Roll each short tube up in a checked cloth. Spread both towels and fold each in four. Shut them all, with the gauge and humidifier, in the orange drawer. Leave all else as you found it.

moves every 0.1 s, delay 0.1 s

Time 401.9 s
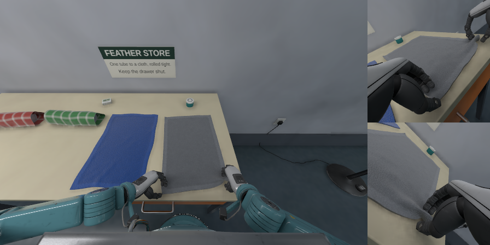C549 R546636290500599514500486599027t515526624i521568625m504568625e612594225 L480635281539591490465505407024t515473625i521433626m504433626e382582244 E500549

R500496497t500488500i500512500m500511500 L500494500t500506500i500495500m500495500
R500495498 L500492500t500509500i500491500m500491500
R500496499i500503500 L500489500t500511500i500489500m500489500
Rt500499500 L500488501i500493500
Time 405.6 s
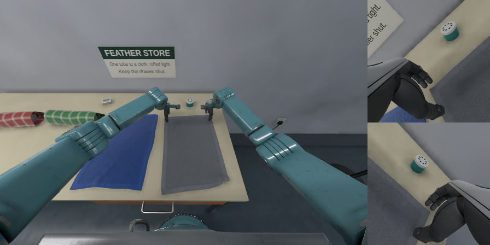C549 R539629381501600494493506600052t515513624i521580625m504580625e570580293 L477628378501600493506493400051t515487625i521420626m504420625e434572298 E500549

L500501504
hold
R500500500 L500500500
R500501501
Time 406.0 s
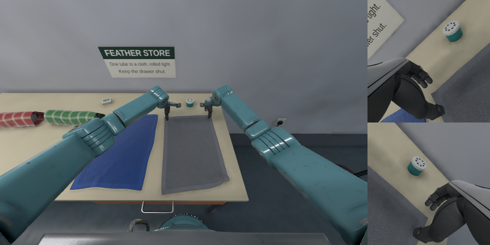C549 R538629384501600494493506600052t515513624i521580625m504580625e567577295 L477629380500600493507493400051t515487625i521420626m504420625e438571299 E500549

R501503502 L499503501
R501506502 L499506502
R502509503 L498509502
R502510504 L498510502
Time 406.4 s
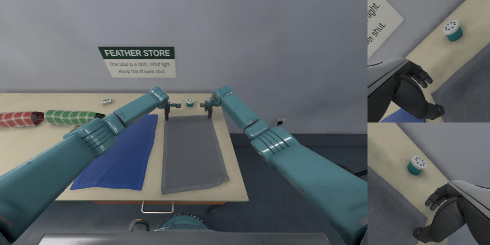C549 R539630385501600495493505600052t515513624i521580625m504580625e567577295 L477630381500600494507494400051t515487625i521420626m504420625e438571299 E500549

R502510503 L499509502501500500500
R501509502 L500508501
R500507501 L499508500
R500506500 L500507500
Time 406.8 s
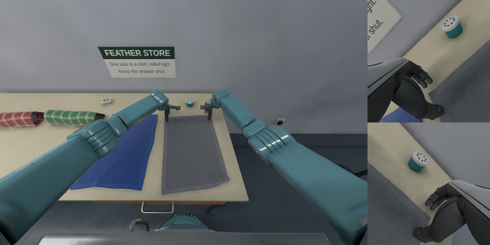C549 R539634386501600494493506600052t515513624i521580625m504580625e564575296 L477634382500600494507494400051t515487625i521420626m504420625e440572298 E500549

R500506500 L500506500
R500505500 L500505500
L500503500
R500501500
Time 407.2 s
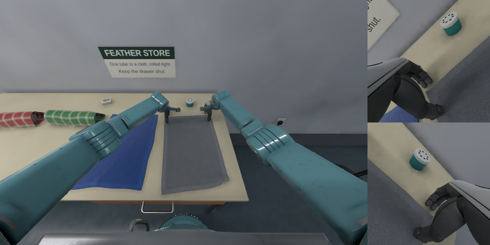C549 R539637386501600495493505600052t515513624i521580625m504580625e563575296 L476637382500600494507494400051t515487625i521420626m504420625e441573298 E500549

R500501500
L500501500
hold
hold
